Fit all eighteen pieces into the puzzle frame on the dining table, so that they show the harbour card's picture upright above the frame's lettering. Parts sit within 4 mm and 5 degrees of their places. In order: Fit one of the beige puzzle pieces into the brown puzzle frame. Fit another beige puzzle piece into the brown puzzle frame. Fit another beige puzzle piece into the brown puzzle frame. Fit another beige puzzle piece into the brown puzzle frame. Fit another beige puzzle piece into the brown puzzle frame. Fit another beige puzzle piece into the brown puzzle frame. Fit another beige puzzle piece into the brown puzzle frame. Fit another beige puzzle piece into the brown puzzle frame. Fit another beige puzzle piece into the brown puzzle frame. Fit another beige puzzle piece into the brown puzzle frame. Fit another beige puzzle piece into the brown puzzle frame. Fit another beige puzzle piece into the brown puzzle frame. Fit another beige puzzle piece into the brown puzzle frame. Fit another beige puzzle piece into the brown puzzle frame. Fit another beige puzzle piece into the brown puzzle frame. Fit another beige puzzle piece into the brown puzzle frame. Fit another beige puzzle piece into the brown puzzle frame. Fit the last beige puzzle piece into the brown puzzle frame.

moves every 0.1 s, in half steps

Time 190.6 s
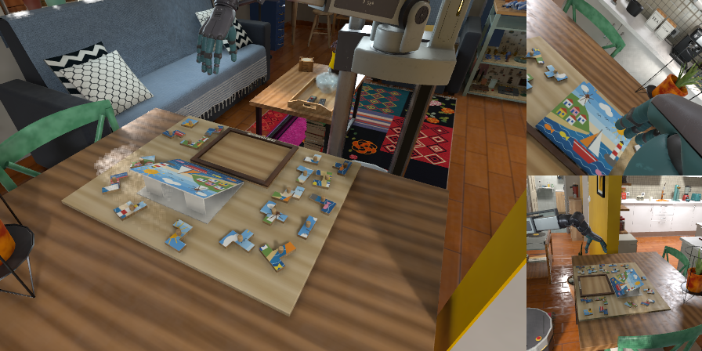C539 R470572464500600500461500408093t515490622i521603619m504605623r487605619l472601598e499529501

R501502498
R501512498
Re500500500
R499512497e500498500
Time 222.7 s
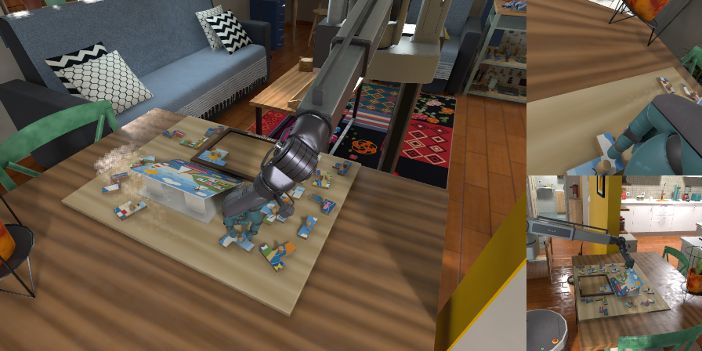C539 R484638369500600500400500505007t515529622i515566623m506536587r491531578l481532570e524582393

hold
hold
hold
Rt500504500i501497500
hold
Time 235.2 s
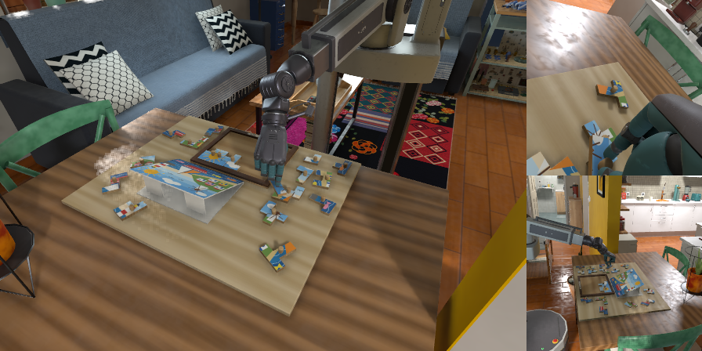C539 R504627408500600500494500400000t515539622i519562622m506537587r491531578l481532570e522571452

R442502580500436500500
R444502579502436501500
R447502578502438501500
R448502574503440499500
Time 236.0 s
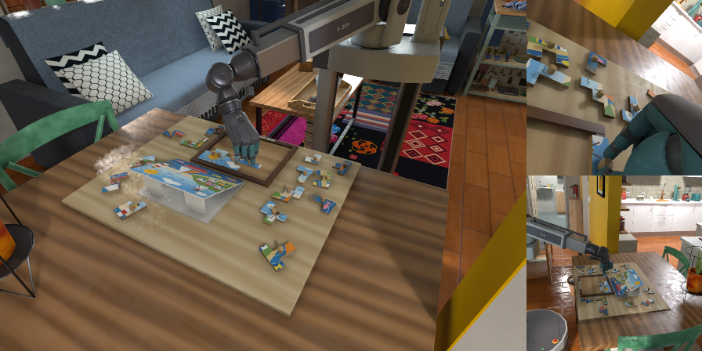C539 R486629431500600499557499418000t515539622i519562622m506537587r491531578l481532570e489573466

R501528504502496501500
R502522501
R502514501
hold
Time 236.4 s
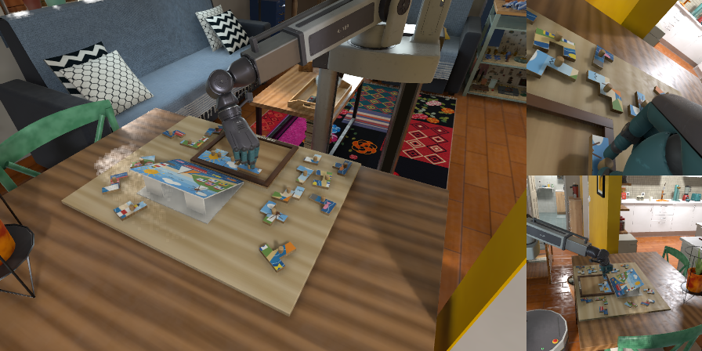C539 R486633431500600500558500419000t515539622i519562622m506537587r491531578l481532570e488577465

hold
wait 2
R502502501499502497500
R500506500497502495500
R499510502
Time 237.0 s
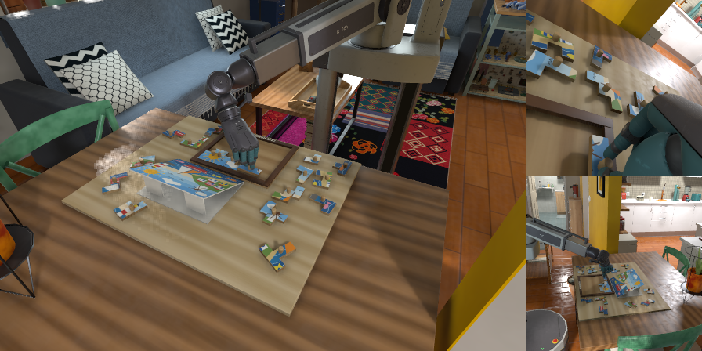C539 R486634431502600499557498418000t515539622i519562622m506537587r491531578l481532570e488578466

R502512501
R502512501
R500510500
R500508500
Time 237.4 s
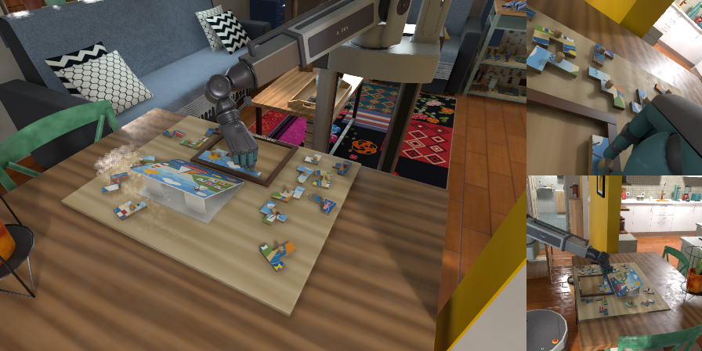C539 R486636431502600499558498418000t515539622i519562622m506537587r491531578l481532570e487580466

R500506500
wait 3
Rt499500500i500498500
Rt501500500i500501500
Rt500499500
Ri500501500
Ri500501500
Rt500499499i500501500
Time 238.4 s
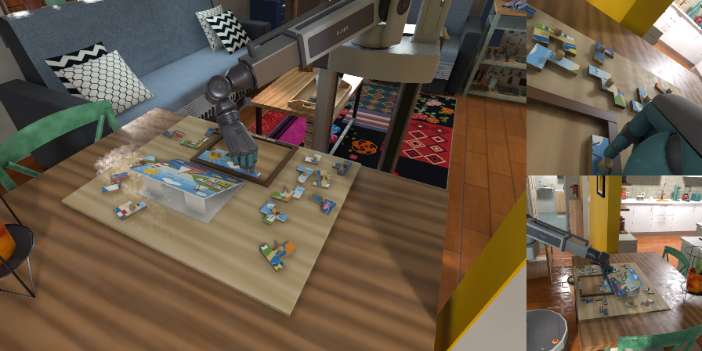C539 R485637431502600499558498418000t515538623i519563623m506536587r491531578l481532570e487581466

Rt500495500i500505501
Rt500491500i498505501
Ri497503500
Ri497500500
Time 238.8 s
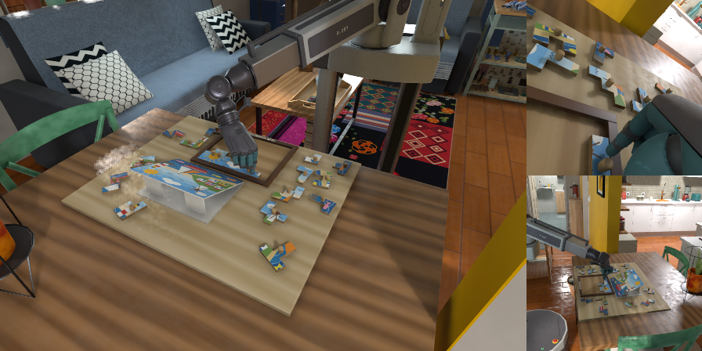C539 R485637431502600499558498418007t515530623i517568623m506536587r491531578l481532570e487581466

R504496501i498498500
R504486501
R506476502500498500500
R515468500500496500500
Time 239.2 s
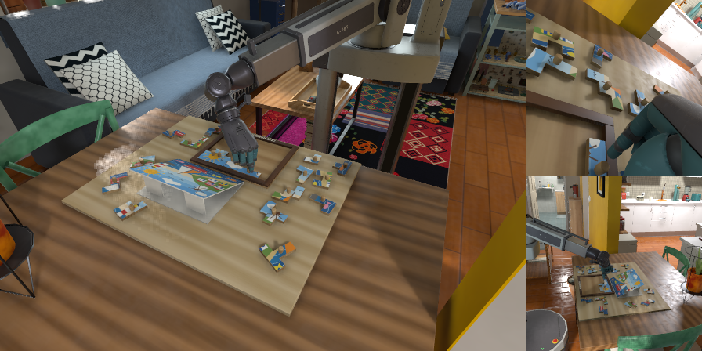C539 R486634431502600499558498418007t515529622i515566623m506536587r491531578l481532570e487578466

R532470497500490500500
R560480496499480502500
R588492494499470502500
R614498491501462503500
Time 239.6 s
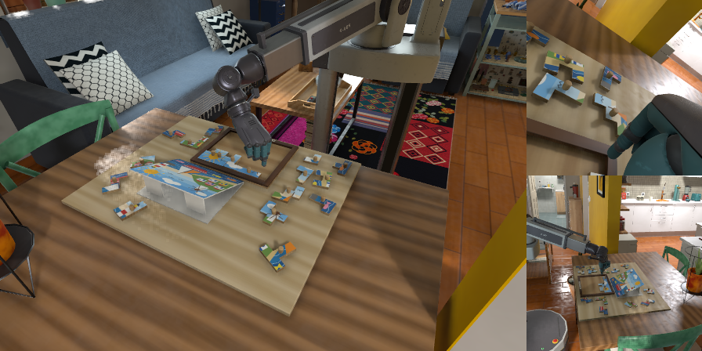C539 R497629430501600499568498427007t515529622i515566623m506536587r491531578l481532570e496574463

R624500492501458503500
R616500492502460501500
R594502494500468500500
R564504495500478500500
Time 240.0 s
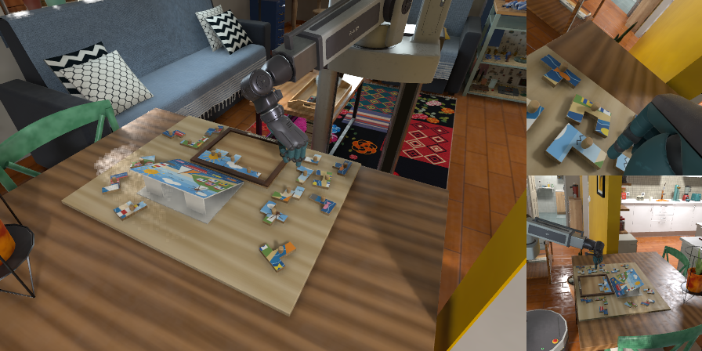C539 R519629429499600500585500448007t515529622i515566623m506536587r491531578l481532570e513573457

R539506497501488498500
R515508498501494498500
R506508500
hold
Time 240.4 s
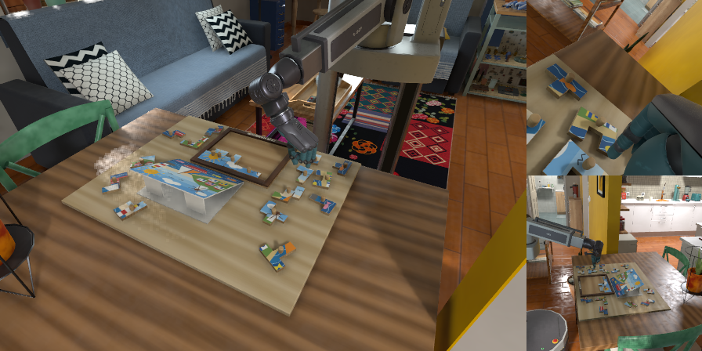C539 R524630428500600500589500454007t515529622i515566623m506536587r491531578l481532570e516574455

hold
hold
R509512505
R515524507
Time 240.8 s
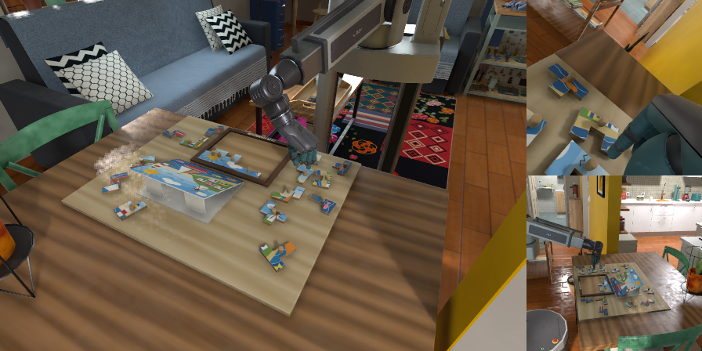C539 R525632429500600500589500453007t515529622i515566623m506536587r491531578l481532570e516575456

R515530507
R510528503
R506524502
R504516501
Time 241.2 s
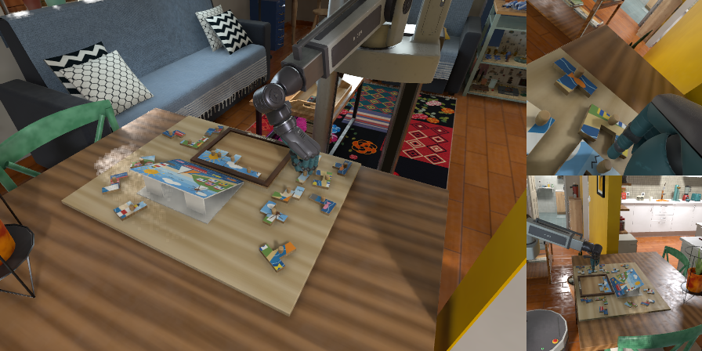C539 R527637429500600500588500453007t515529622i515566623m506536587r491531578l481532570e518580456

R502508501
hold
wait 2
Rt500504500i501497500
hold
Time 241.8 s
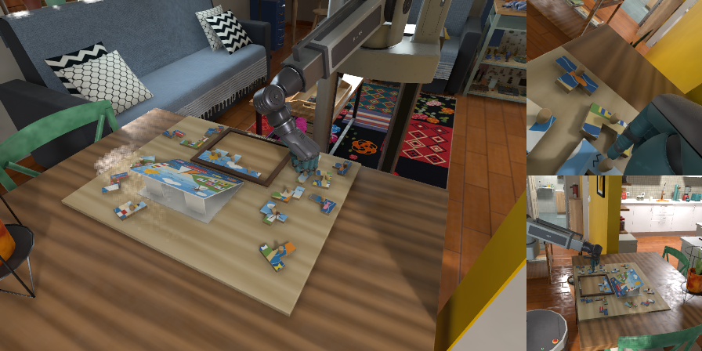C539 R527638429500600500588500453006t515530623i515566623m506536587r491531578l481532570e518580456

Rt500504500
Rt500505500i501497500
Rt500505500
Rt501505499i501497499
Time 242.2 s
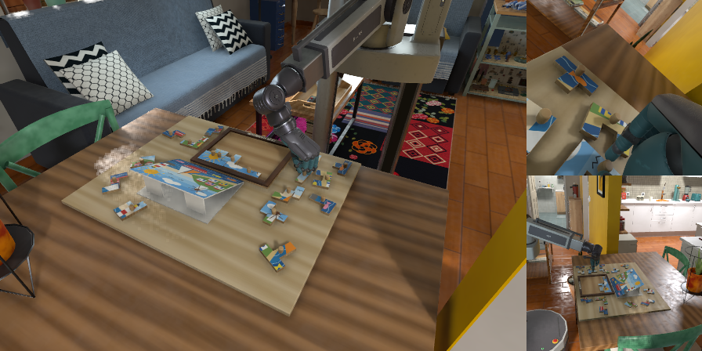C539 R527638429500600500588500453000t515536623i517562622m506536587r491531578l481532570e518580456

Rt501505499i501497499
Rt501506499i501498500
Rt501507498
Rt500507498
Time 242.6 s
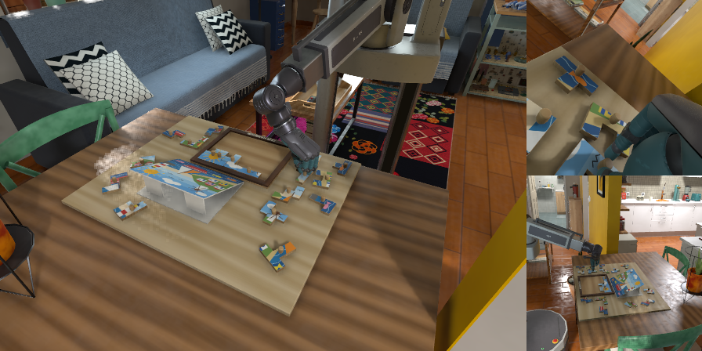C539 R527638429500600500588500453000t516539622i518562622m506536587r491531578l481532570e518580456

Rt500507498i501498500
Ri501497500
R504500501
R504490501
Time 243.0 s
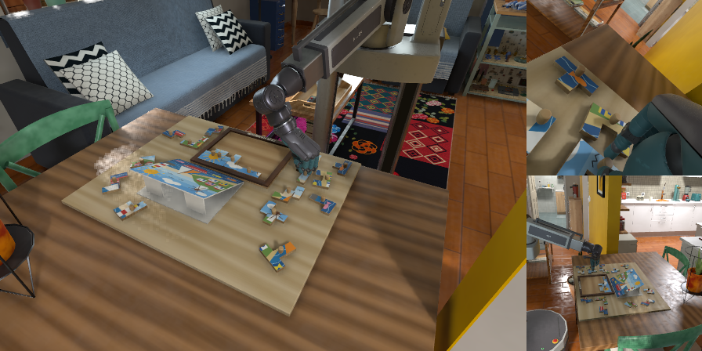C539 R527638429500600500588500453000t516540622i519562623m506537587r491531578l481532570e518580456

R502476501
R499462502500504500500
R497454503500512500500
R492458506500526500500
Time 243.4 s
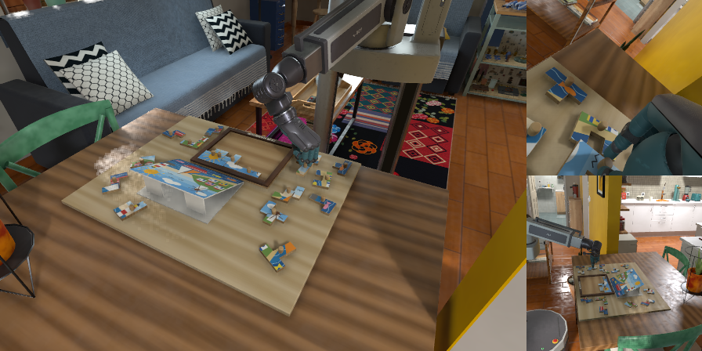C539 R526629430500600500585500448000t516540622i519562623m506537587r491531578l481532570e518574458

R483468507500538500500
R474484509500550500500
R466496508500560500500
R459502504499566502500
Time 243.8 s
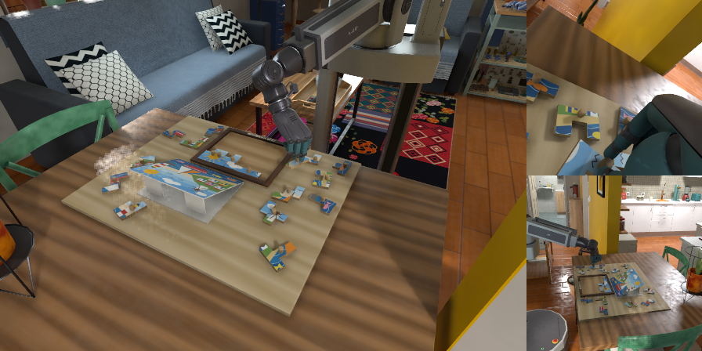C539 R520626431501600501560500420000t516540622i519562623m506537587r491531578l481532570e519571466

R452500500497566501500
R445500494497566501500
R440502490499566502500
R439502487499566502500
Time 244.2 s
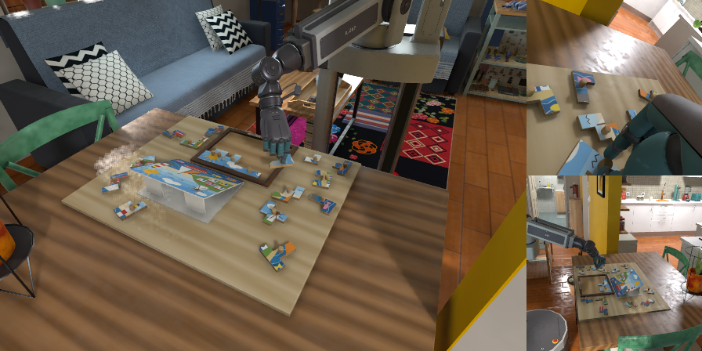C539 R507626429501600500516500401000t516540622i519562623m506537587r491531578l481532570e519570472

R441500488499566502500
R445500489499566502500
R448500492499568502500
R453500496499568504500
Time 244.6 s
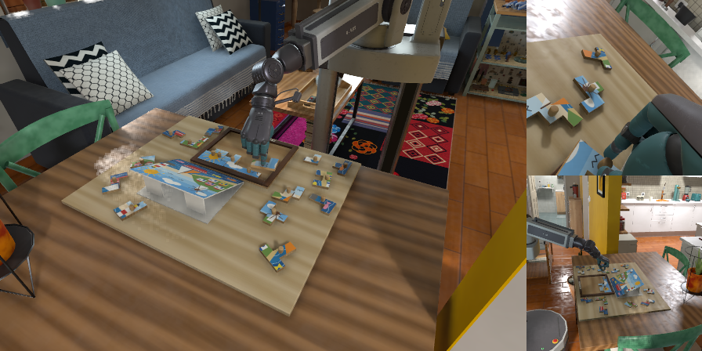C539 R495626428501600500469500405000t516540622i519562623m506537587r491531578l481532570e519570471

R457500497499566504500
R464502501499566502500
R471502506501566503500
R477500512501566503500
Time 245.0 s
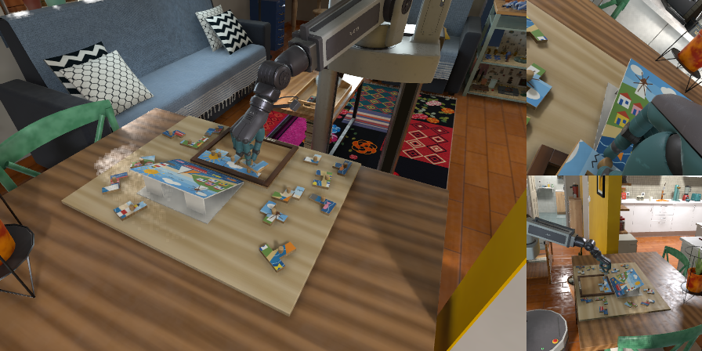C539 R488626428501600500428501430000t516540622i519562623m506537587r491531578l481532570e523570468

R483500516501566503500
R487500523501566503500
R491502529501566503500
R497502537501566503500
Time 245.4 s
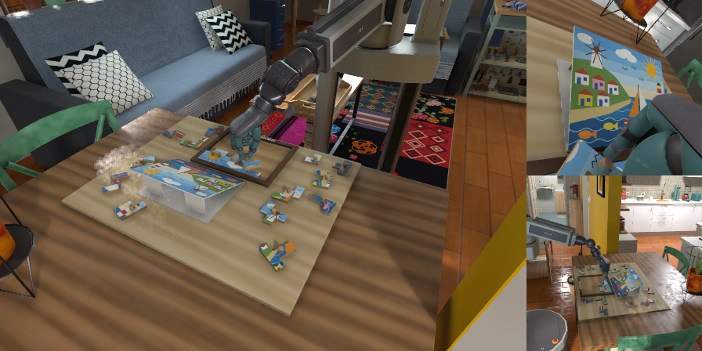C539 R485626434501600499404501471000t516540622i519562623m506537587r491531578l481532570e527570464

R502502540501568503500
R504502547502566501500
R505502550502566501500
R502500547502564501500
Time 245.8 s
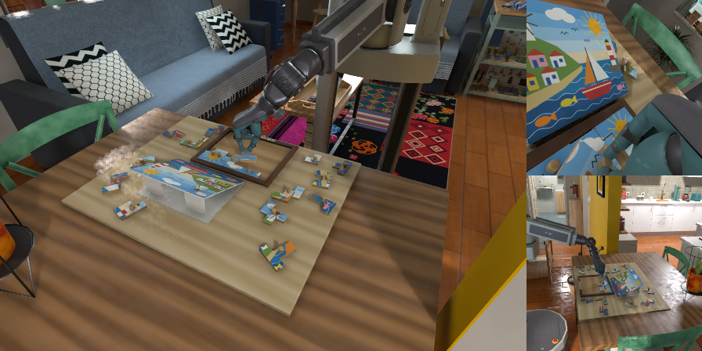C539 R485626442500600499401500512000t516540622i519562623m506537587r491531578l481532570e530570461

R496502539502560501500
R492504527502550501500
R491508514502536501500
R496520507503522499500
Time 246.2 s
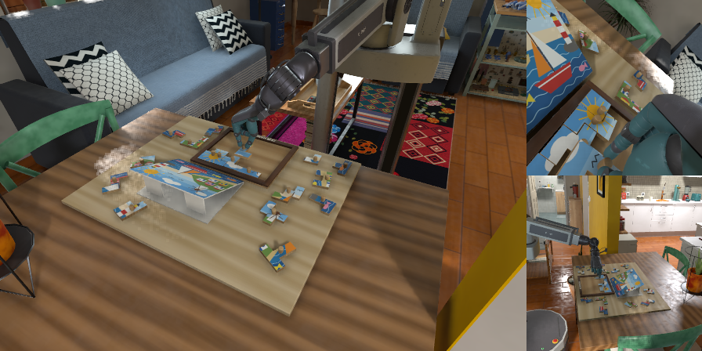C539 R483627448500600499412500548000t516540622i519562623m506537587r491531578l481532570e527571457

R499530502
R502530501
R502522501502500501500
R502512501
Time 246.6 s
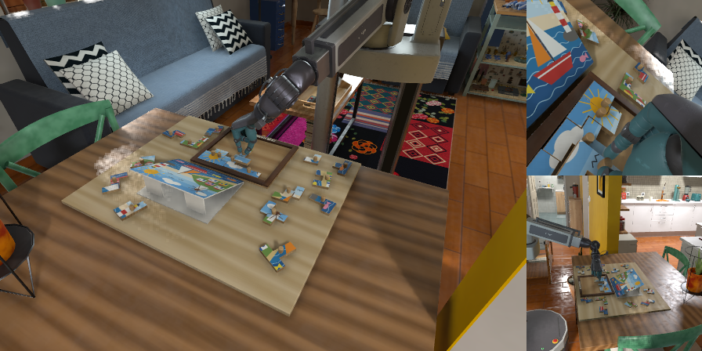C539 R483633448500600500413500550000t516540622i519562623m506537587r491531578l481532570e525576455

hold
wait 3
R504506501499494504500
R504510501500488506500
R504512501
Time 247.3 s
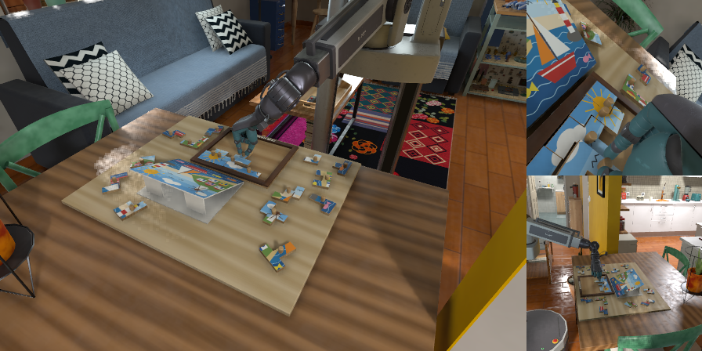C539 R483634448498600500411498546000t516540622i519562623m506537587r491531578l481532570e527577456

R502510501499496504500
R500510500
R499510497
R499508497
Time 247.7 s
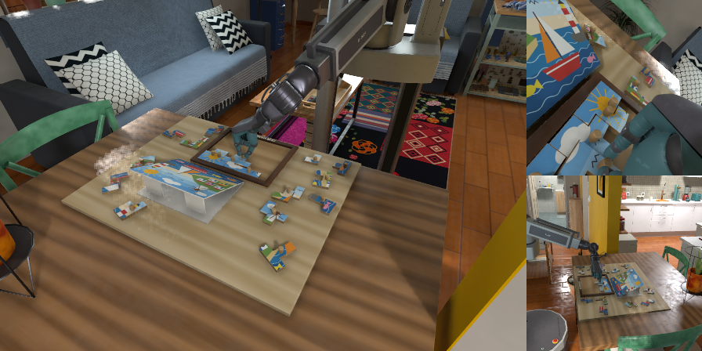C539 R482636448497600500411497545000t516540622i519562623m506537587r491531578l481532570e527579457

R502506501
hold
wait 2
Rt499500500i500498500
Rt501500500i500499500
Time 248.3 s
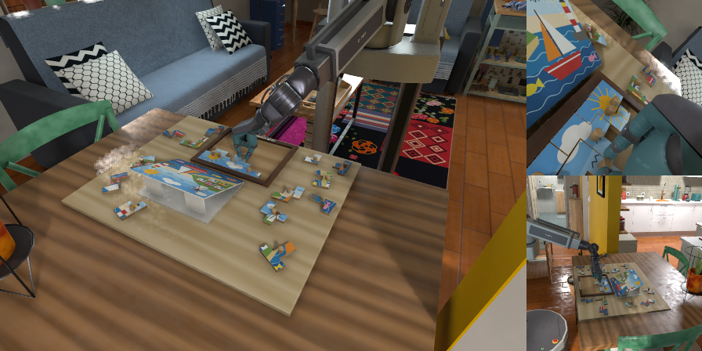C539 R482637448497600500411497545000t516539623i519562623m506536587r491531578l481532570e527580457

Rt500499500i500501500
hold
Ri500502500
Rt500499499
Rt500495500i500505501
Rt499491500i498505500
Ri497502500
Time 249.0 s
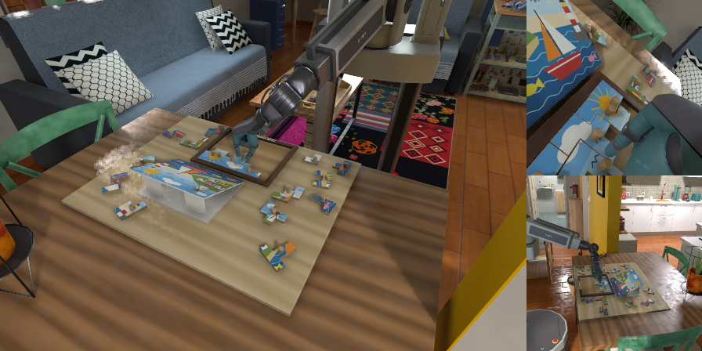C539 R482637448497600500411497545004t516534622i518568623m506536587r491531578l481532570e527580457

hold
R502496501i498498500
R502486501
R504476499
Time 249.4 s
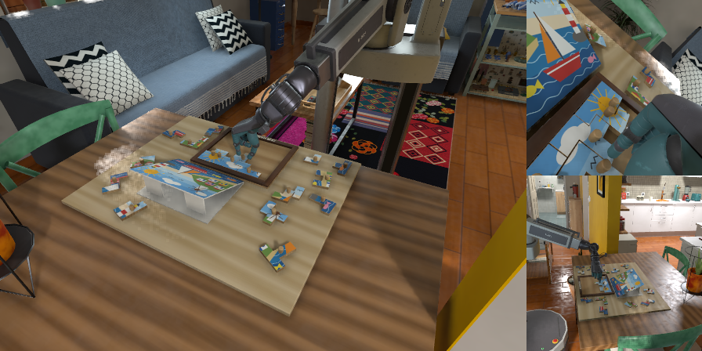C539 R482636448497600500411497545007t515529622i515567623m506536587r491531578l481532570e527579457

R512468495500498500500i500499500
R526472483500496500500
R545482470500494500500
R565492451500490500500
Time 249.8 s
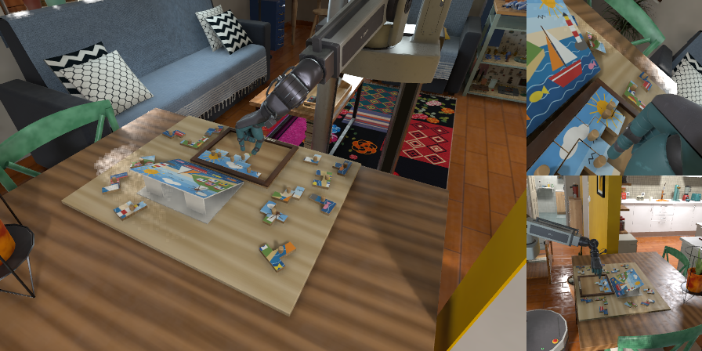C539 R487630444497600500410497543007t515529622i515566623m506536587r491531578l481532570e531574455

R582498438501486498500
R593500430501484498500
R598500426499484497500
R603502425499484497500
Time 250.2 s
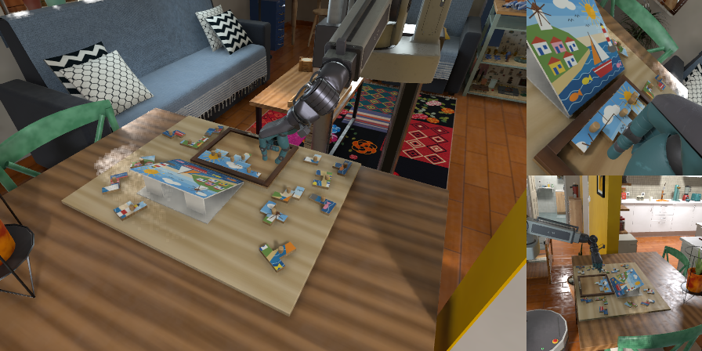C539 R502629432497600500406497534007t515529622i515566623m506536587r491531578l481532570e546574446

R603502425499484496500
R600502426501484496500
R598500426501484496500
R593500430499484497500
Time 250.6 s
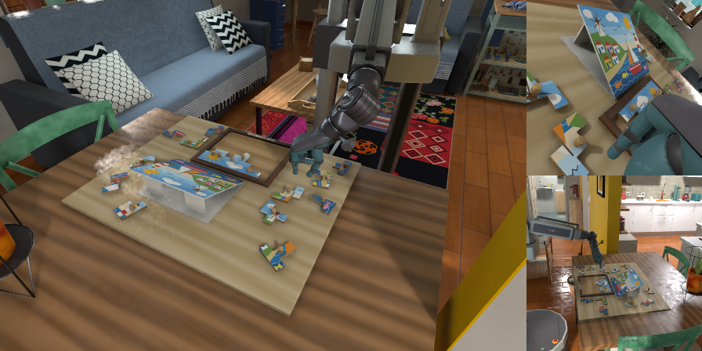C539 R526629415498600501402498522007t515529622i515566623m506536587r491531578l481532570e563574435

R579502441499486497500
R562504456499490497500
R541506471499494497500
R521506486
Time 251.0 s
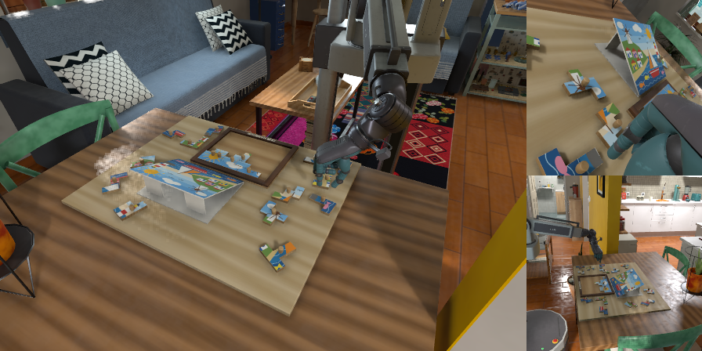C539 R538630405499600500401499515007t515529622i515566623m506536587r491531578l481532570e572574428

R508508494
hold
R502504501
hold
hold
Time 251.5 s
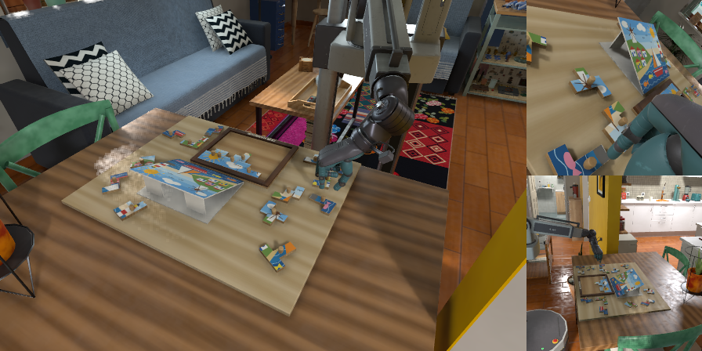C539 R539631404500600500401500514007t515529622i515566623m506536587r491531578l481532570e573575428

hold
R495512496
R490524493
R490530493
R495528496500498500500
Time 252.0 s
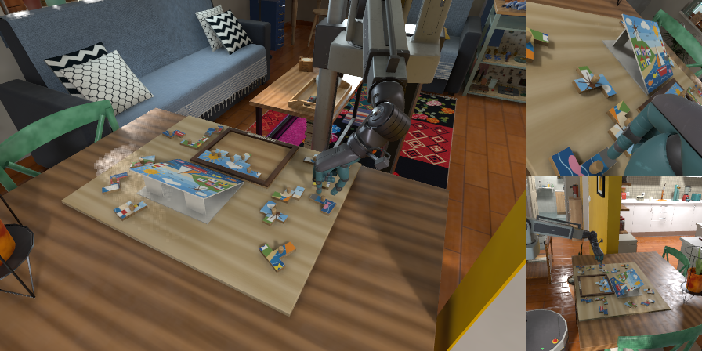C539 R537635403500600500401500514007t515529622i515566623m506536587r491531578l481532570e571578426

R500522500
R502516501
hold
R503504499
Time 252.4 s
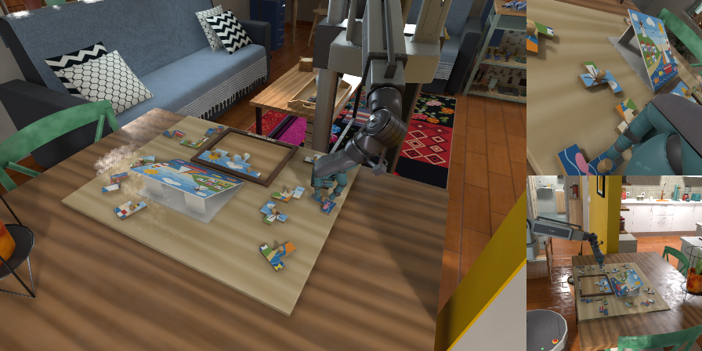C539 R537638403500600500401500514007t515529622i515566623m506536587r491531578l481532570e571581426

hold
R504502501
hold
hold
Rt500504500i501497500
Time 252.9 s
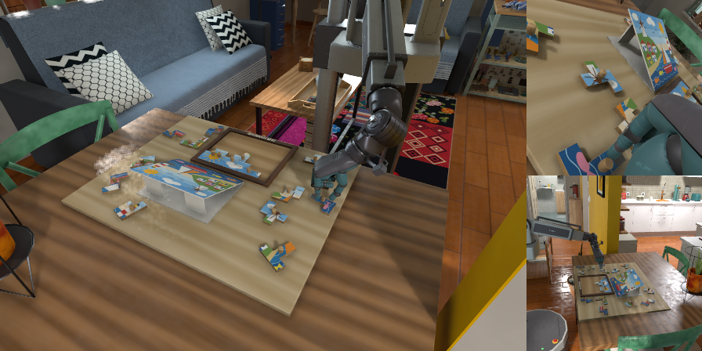C539 R537638403500600500401500514007t515529622i515566623m506536587r491531578l481532570e571581426

hold
Rt500504500i501497500
Rt500504500i501497500
Rt501505500
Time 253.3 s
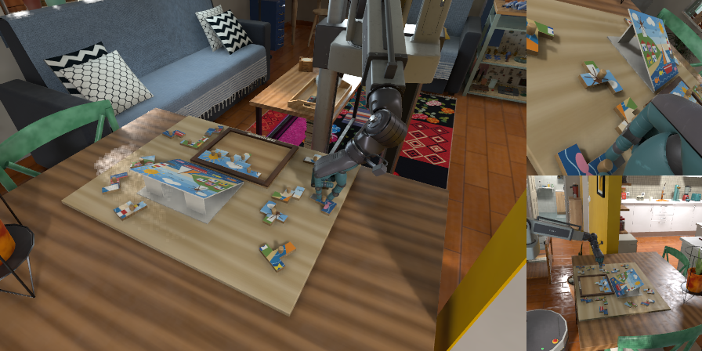C539 R537638403500600500401500514000t515535622i517562622m506536587r491531578l481532570e571581426

Rt501505500i501497500
Rt501505499
Rt501506499i501497500
Rt501507498
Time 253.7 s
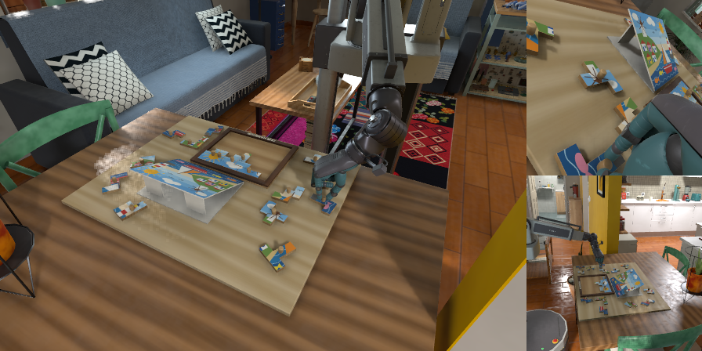C539 R537638403500600500401500514000t516538622i518561622m506536587r491531578l481532570e571581426

Rt500507498
Rt500507498
hold
R502498501t499507498
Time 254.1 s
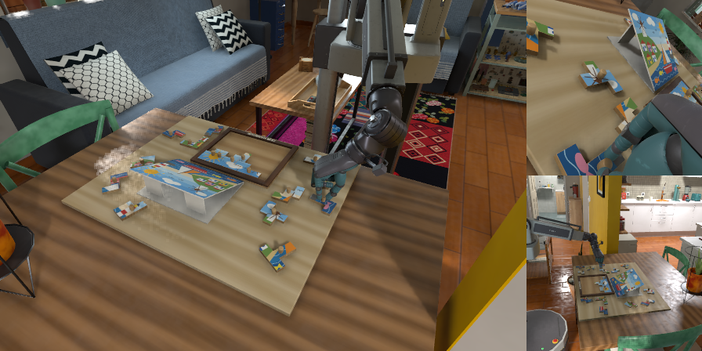C539 R537638403500600500401500514000t516539622i518562622m506536587r491531578l481532570e571581426

R502490501
R501478503
R498464508500496500500
R489456515500492500500
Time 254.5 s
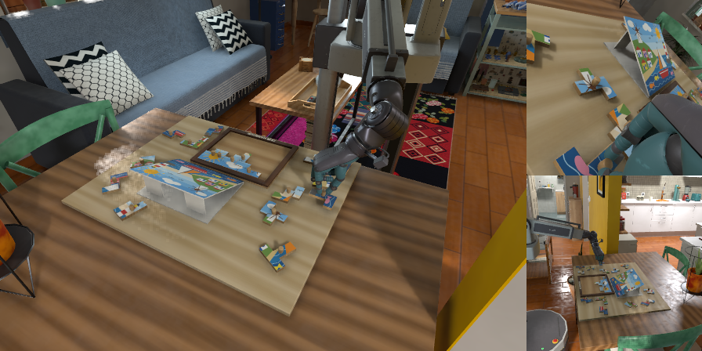C539 R536632404500600500401500512000t515539623i518562622m506537587r491531578l481532570e571577427

R472458531500482500500
R453468544499472502500
R425482546499460502500
R400494540499452502500
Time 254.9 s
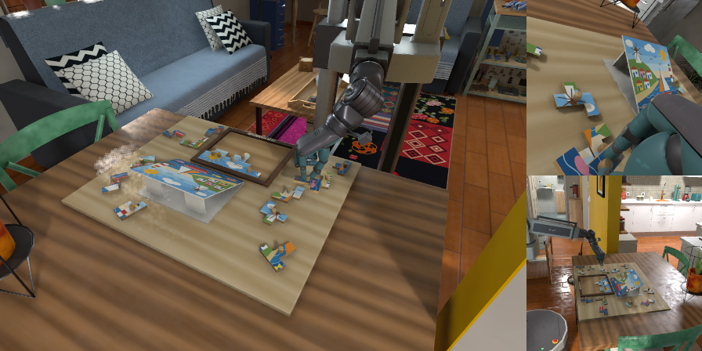C539 R524626411500600500401500489000t515539623i518562622m506537587r491531578l481532570e562571439

R385500533500450500500
R382502535499452502500
R388500545499454502500
R392500557499456502500
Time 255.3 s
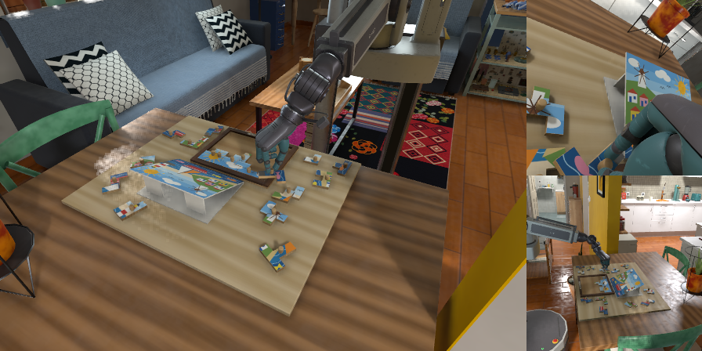C539 R500627420501600501411501455000t515539623i518562622m506537587r491531578l481532570e540570453

R398500571499458504500
R408502580499460504500
R417502593499460502500
R429502601499460502500
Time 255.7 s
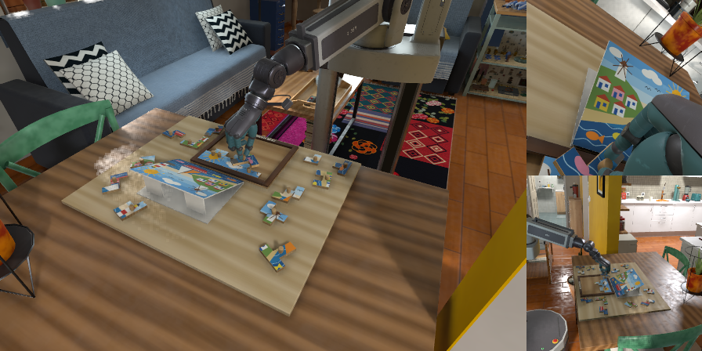C539 R481627437501600500428500431000t515539623i518562622m506537587r491531578l481532570e520571471

R443502610499458502500
R456502614502458501500
R470500618502456501500
R480500619502454501500
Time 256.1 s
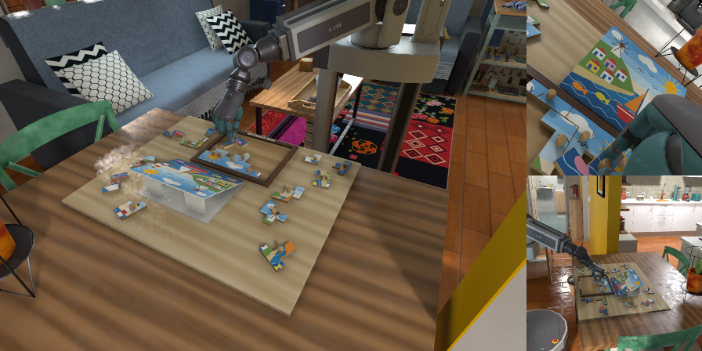C539 R472627457500600500448500414000t515539623i518562622m506537587r491531578l481532570e507571494

R487502617502452501500
R486504607502454501500
R480506584502462501500
R476510556503472499500
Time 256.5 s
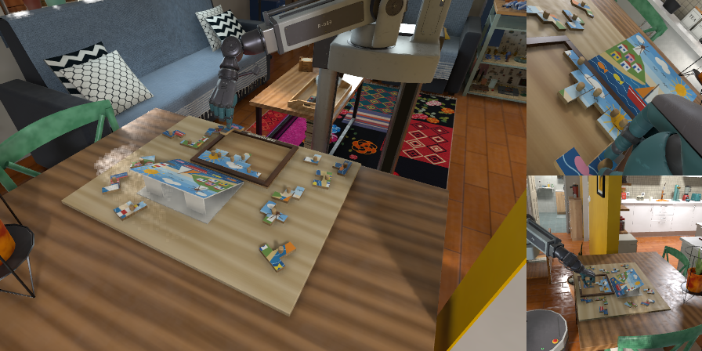C539 R468627479499600499477499403000t515539623i518562622m506537587r491531578l481532570e497571513

R485520529503484499500
R494528513503492499500
R501528504
R502522501
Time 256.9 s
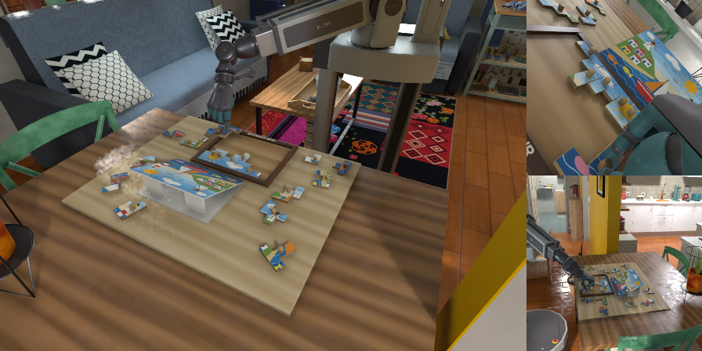C539 R466632483500600500485500401000t515539623i518562622m506537587r491531578l481532570e492575515

R502514501
hold
hold
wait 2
R503502499499496497500
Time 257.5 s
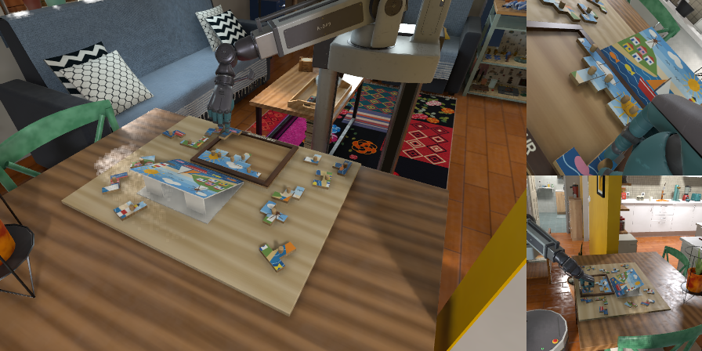C539 R466633483500600500485500401000t515539623i518562622m506537587r491531578l481532570e491576515

R503504497500494494500
R503508499
R502510501
R501512503
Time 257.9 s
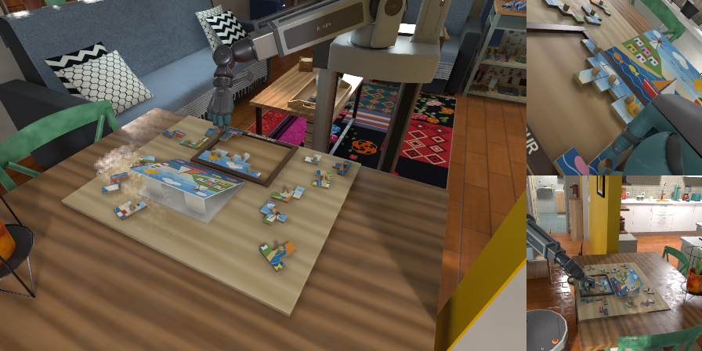C539 R466635483503600500487500401000t515539623i518562622m506537587r491531578l481532570e489578515

R501510504
R501508504
hold
hold
